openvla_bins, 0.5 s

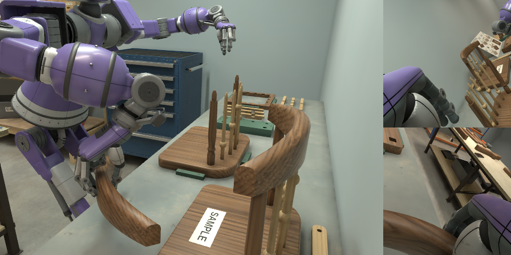R -185 123 609, -3 94 35, -91 12 -39, 22, tips 15 27 124, 23 64 125, 6 64 125, -10 42 56. L 142 -324 1207, 8 99 -8, -23 10 97, 21, tips 13 -19 125, 24 -51 125, 6 -57 126, -10 -36 62. Base. Camera 448, 2 -94 -35

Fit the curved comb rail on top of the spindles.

130 116 129 128 61 103 21 128 128 128 128 128 128 128 128 128 128 128 128 128 128 128 128 128 128 55 128 128 128 128 128 128 128 128 128 128 128 128 128 128 128
